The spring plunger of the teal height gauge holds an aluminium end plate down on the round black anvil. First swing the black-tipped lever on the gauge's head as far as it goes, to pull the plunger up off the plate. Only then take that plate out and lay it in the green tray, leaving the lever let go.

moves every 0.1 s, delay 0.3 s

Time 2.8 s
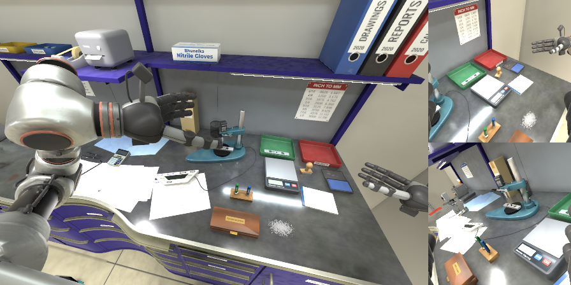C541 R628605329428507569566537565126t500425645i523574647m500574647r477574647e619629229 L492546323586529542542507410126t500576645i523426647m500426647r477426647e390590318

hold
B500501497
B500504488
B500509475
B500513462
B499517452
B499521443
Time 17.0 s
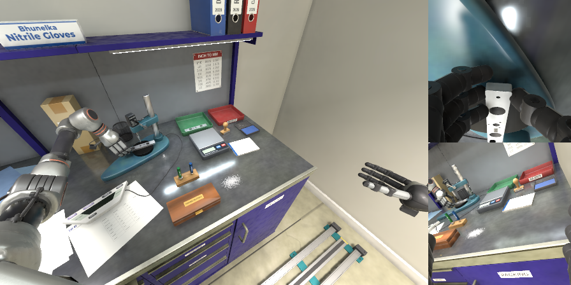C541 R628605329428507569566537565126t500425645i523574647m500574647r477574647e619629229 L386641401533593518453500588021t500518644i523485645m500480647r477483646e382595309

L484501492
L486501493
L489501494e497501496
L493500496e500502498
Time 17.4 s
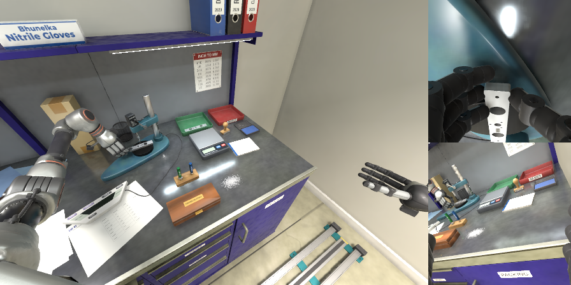C541 R628605329428507569566537565126t500425645i523574647m500574647r477574647e619629229 L383641399533593518453500588021t500518644i523486645m500479647r477483646e380595308

L498500499e500501500
hold
hold
Lt500495498m500508498r500502500
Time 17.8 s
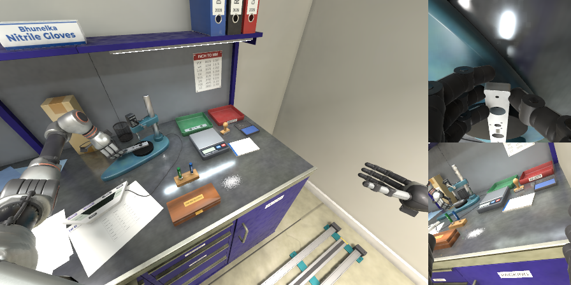C541 R628605329428507569566537565126t500425645i523574647m500574647r477574647e619629229 L378641397533593518453500588021t500518644i523487645m500479647r477483646e379596306

Lt500498499m500503499r500501500
Lt500501500i500499500m500499500r500499500
Lt500501500i500498500m500499500
Lt500502500i500497500m500498500r500497500
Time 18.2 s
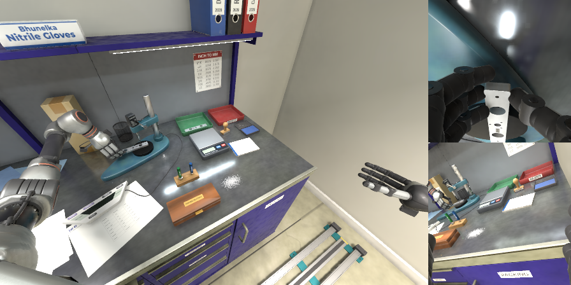C541 R628605329428507569566537565126t500425645i523574647m500574647r477574647e619629229 L378641397533593518453500588021t500518644i523487645m500479647r477483646e378595306

Lt500502500i500497500m500498500r500497500
Lt500506500i500492500m500494499r500493500
Lt500507501i500491502m500495500r500492501
Lt500507501i500491502m500497500
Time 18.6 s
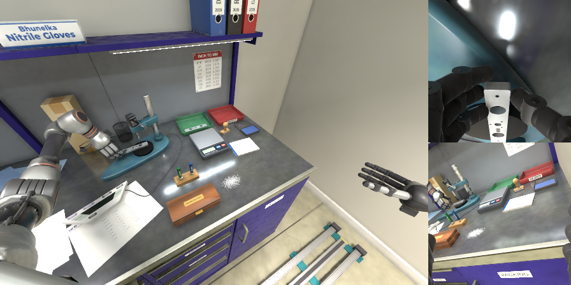C541 R628605329428507569566537565126t500425645i523574647m500574647r477574647e619629229 L378641397533593518453500588025t500520644i523485645m500477647r477482645e378595306

hold
hold
Lt500502500i500498500
L500500500500500501500
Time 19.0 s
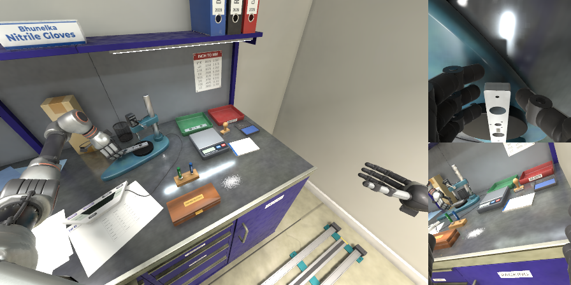C541 R628605329428507569566537565126t500425645i523574647m500574647r477574647e619629229 L378641397533593518453500588036t500526645i523476646m500473647r477474646e378596306

L503500502497499505500
L507500504494499510500
L510500505492499513500
L509499505492498513500
L508499505493498512500
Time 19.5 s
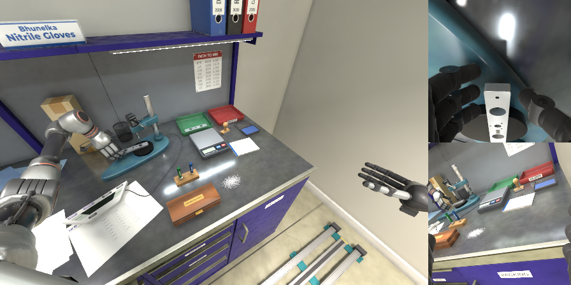C541 R628605329428507569566537565126t500425645i523574647m500574647r477574647e619629229 L379641397530594517452500588038t500528645i523473647m500473647r477474646e379595307

L507500504495499511500
L504500502497499506500
L501500500
L500500500500500500500
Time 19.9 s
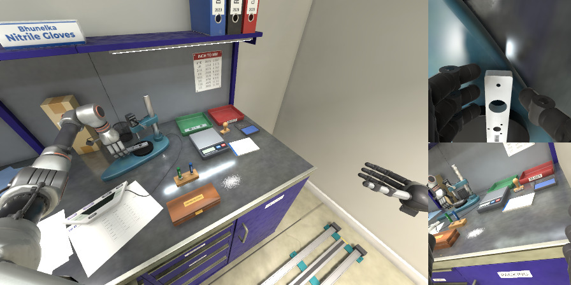C541 R628605329428507569566537565126t500425645i523574647m500574647r477574647e619629229 L382641399511599506450500587038t500529645i523473647m500473647r477474646e383592313

hold
L500500500t500498500i500503500m500504500r500502500
Lt500495500i500505500m500506500r500505500
hold
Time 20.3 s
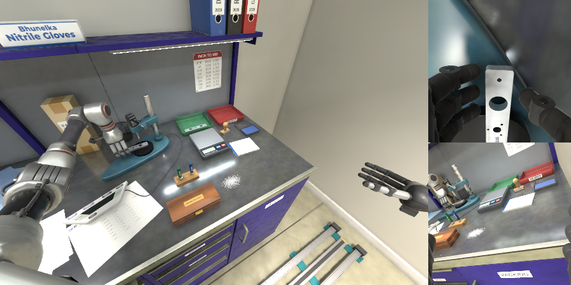C541 R628605329428507569566537565126t500425645i523574647m500574647r477574647e619629229 L383641399506600504449500586038t500529645i523473647m500473647r477474646e385591314

Lt500495500i500505500m500506500r500505500
Lt500495500i500505500m500506500r500505500
Lt500496500i500505500m500506500r500505500
Lt500496500i500505500m500506499r500505500
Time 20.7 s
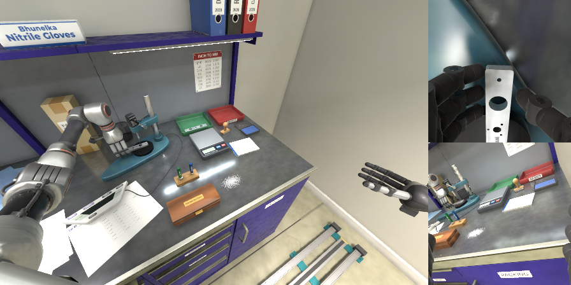C541 R628605329428507569566537565126t500425645i523574647m500574647r477574647e619629229 L383641399506600504450500586029t500525645i523477647m500478647r477478646e385591314

Lt500501500i500505500m500501499r500505500
Lt500499500i500501500m500502499r500501500
Lt500487496i500505498m500507498r500505498
Lt500475490i500510496m500512496r500510496
Lt500469484i500515494m500516494r500515494
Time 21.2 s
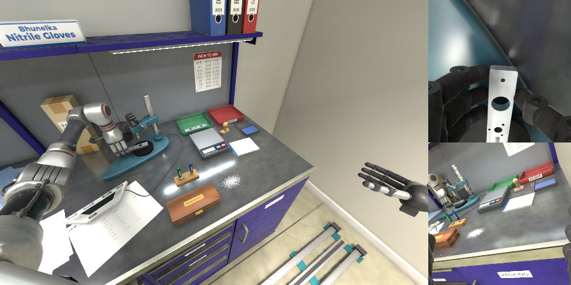C541 R628605329428507569566537565126t500425645i523574647m500574647r477574647e619629229 L383641399506600504450500586023t500523645i523482647m500482647r477482647e385591314

Lt500471485m500516494
Lt500471486i500516494m500518494r500516494
hold
Lt500472486m500518493
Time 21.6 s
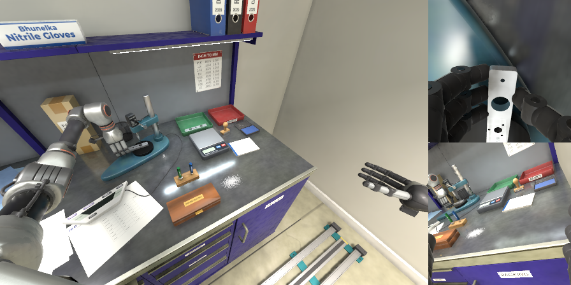C541 R628605329428507569566537565126t500425645i523574647m500574647r477574647e619629229 L383641399506600504450500586020t500520645i523483647m500483647r477483646e385591314

hold
L500499499
L501495495
L504491489501500501500
L510491479503499501500
L517491471506497501500
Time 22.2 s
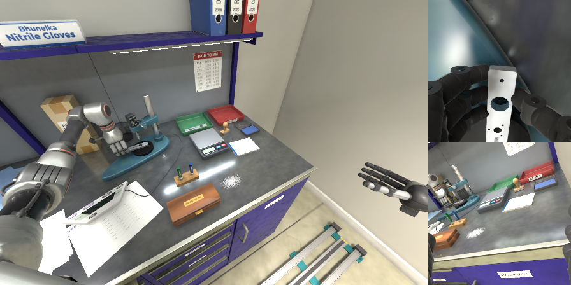C541 R628605329428507569566537565126t500425645i523574647m500574647r477574647e619629229 L383641399506600504450500586019t500520644i523483647m500483647r477483647e384591314

L522489468510495502500
L525486469514494503500
L526485470516493504500
L526486471516493504500
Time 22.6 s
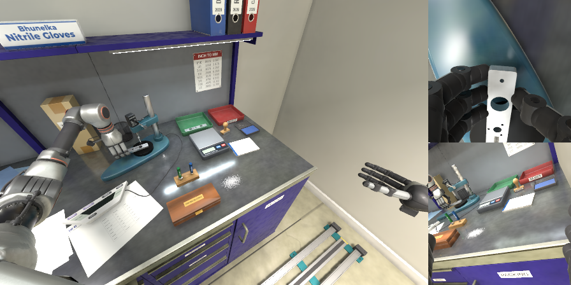C541 R628605329428507569566537565126t500425645i523574647m500574647r477574647e619629229 L387637391504600509448494585019t500520644i523483647m500483647r477483647e378596304

L525487473515493503500
L523488476514494502500
L518490481511495502500
L513493485508496502500
